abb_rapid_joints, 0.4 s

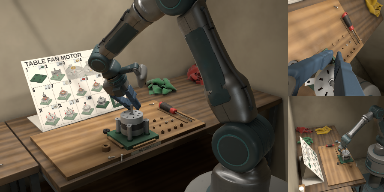R joints -17 23 107 -36 64 -93, 527 12 117, 3 -54 -84, -77 -55 33, 10. Torso joints 52. Base. Camera -441 611 579, 78 -51 -35, -56 -83 -2
MoveAbsJ [-16.7,22.9,107.0,-36.3,63.5,-93.2], vmax, fine, tool0;
g_MoveTo 9.9;
Set_torso [52.5];
Set_base [0.0,0.0,0.0];

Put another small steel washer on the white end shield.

MoveAbsJ [-16.6,23.7,107.7,-36.8,62.3,-92.2], vmax, fine, tool0;
g_MoveTo 7.3;
Set_base [-0.1,-0.1,0.0];
